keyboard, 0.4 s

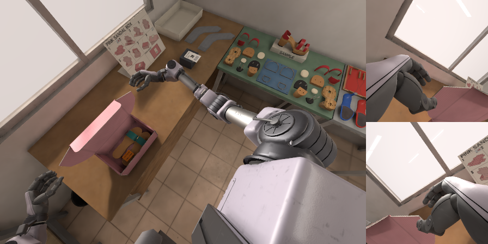R -258 594 438, -68 22 -70, -73 -11 67, 37, tips 16 21 124, 23 72 125, 5 73 125, -13 73 122, -34 74 109. L -553 617 -14, 40 27 88, 90 6 -42, 36, tips 15 -21 124, 23 -73 125, 5 -73 125, -13 -73 122, -34 -73 110. Base. Camera 1676, 0 93 36, 100 0 0

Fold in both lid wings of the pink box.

R> f19 w8 k5 e2 l2 x1 thumb -1 1 0 L> a6 f3 w5 i3 q2 l4 x1
